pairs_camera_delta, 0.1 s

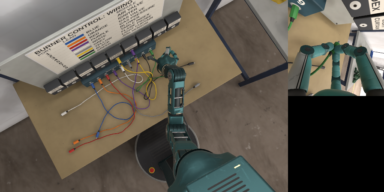R 134 -236 1172, 20 -72 67, 78 -30 -55, 6, tips 0 -15 152, 4 2 147, -13 7 151. Base. Camera 1281, 0 -13 -99

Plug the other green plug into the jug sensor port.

position x=-41 y=+3 z=-20 rotation rx=-1.2 ry=+0.0 rz=-13.7 grip=-6 thumb thumb_x=+0 thumb_y=+8 thumb_z=-4 index index_x=-1 index_y=-1 index_z=+0 middle middle_x=+11 middle_y=-8 middle_z=-6 | base forward=+0 left=+0 turn_left=+0.0
